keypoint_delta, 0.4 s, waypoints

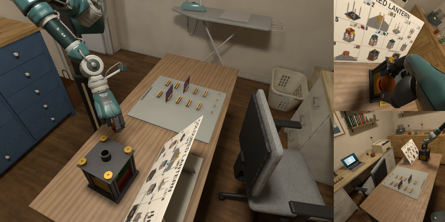R -178 552 490, 0 100 0, 53 0 -85, 32, tips 15 22 124, 24 68 125, 6 71 125, -9 36 64, -21 41 52. Base. Camera 769, 1 70 71, 100 -2 0

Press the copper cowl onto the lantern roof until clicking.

R482465405521499492477499507t502523494i498489497m500487496r500500499l501499501 B500500500
